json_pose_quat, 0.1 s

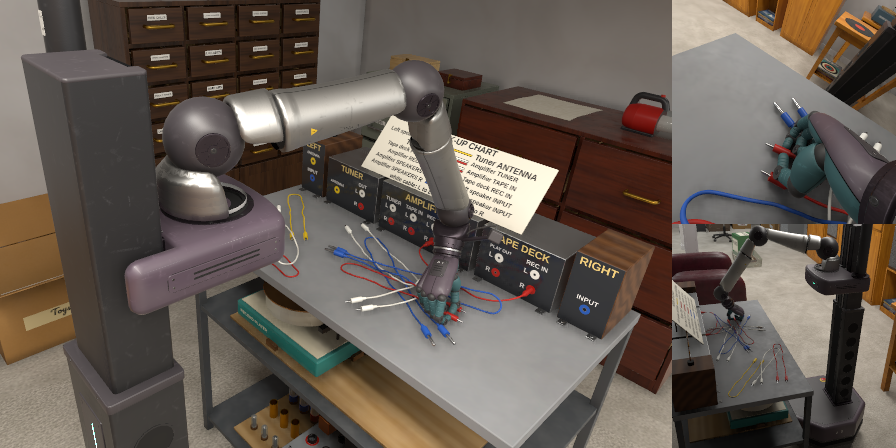R 524 -181 -4, 17 -24 -96, -98 -15 -13, 0, tips 18 35 105, 19 56 106, 6 44 72, -10 41 64, -21 39 58. Base. Camera -328 -666 697, 63 63 -46, 73 -68 6
{"arm": {"position": [0.524, -0.181, -0.004], "rotation": [0.034, 0.746, -0.649, 0.143], "gripper": 0.000, "thumb": [0.018, 0.035, 0.105], "index": [0.019, 0.056, 0.106], "middle": [0.006, 0.044, 0.072], "ring": [-0.010, 0.041, 0.064], "little": [-0.021, 0.039, 0.058]}, "base": [0.000, 0.000, 0.000]}

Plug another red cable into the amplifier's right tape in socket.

{"arm": {"position": [0.525, -0.180, -0.004], "rotation": [0.033, 0.746, -0.650, 0.143], "thumb": [0.020, 0.050, 0.097], "index": [0.022, 0.042, 0.098], "middle": [0.007, 0.044, 0.069], "ring": [-0.010, 0.041, 0.061], "little": [-0.020, 0.039, 0.056]}}
